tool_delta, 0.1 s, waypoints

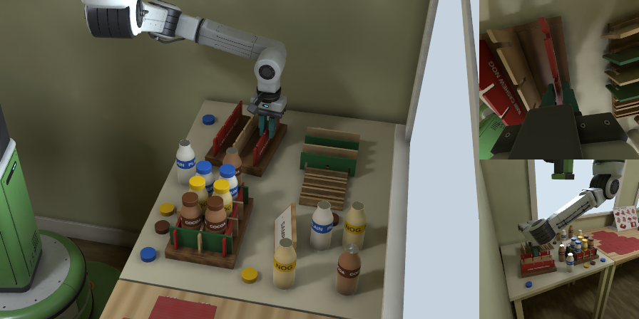R 78 1154 1566, 0 100 0, 93 0 -36, 18. Base. Camera 2029, 0 63 78, 100 0 0

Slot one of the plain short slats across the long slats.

R500500470 B500500500
